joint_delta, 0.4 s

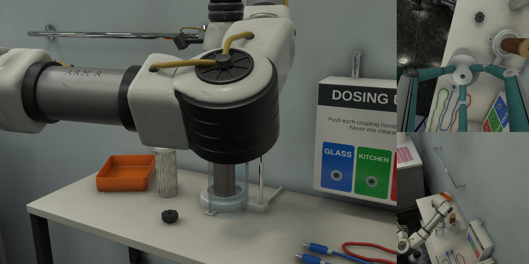R joints -9 86 40 106 -87 116 -145, 372 -480 218, 0 0 -100, 94 -35 0, 32, tips 0 -22 199, 19 10 199, -20 12 199. Torso joints 281. Base. Camera -349 -748 456, 87 39 -28, 40 -91 -3

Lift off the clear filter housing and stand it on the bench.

R480436479528435476484485t500513496i484490494m515490494 B500500500
